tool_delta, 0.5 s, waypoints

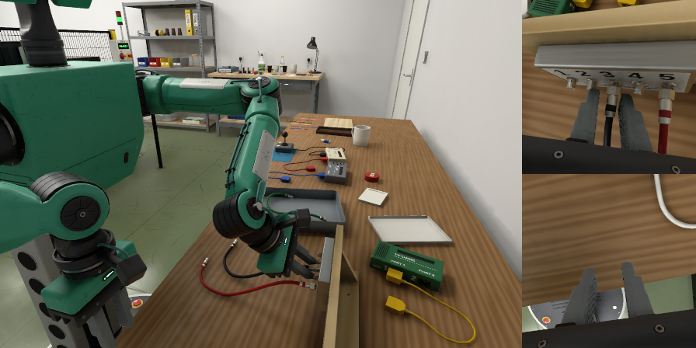R -212 385 298, 9 100 -3, -33 0 -94, 26. L 98 430 477, 66 73 18, -25 45 -86, 21. Base. Camera 511, 0 41 91, 100 0 0

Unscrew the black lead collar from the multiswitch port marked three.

R500499500 L504502501520500514489
